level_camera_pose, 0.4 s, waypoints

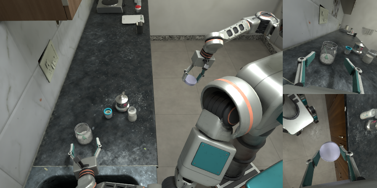R 283 796 859, -24 97 4, -97 -24 -7, 76. L -285 905 503, -26 26 93, 96 0 27, 111. Camera 986, 0 73 68, 100 1 0
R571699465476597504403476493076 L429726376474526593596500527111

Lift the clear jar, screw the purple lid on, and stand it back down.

R571699465476597504403476493066 L424730385474526593596500527106
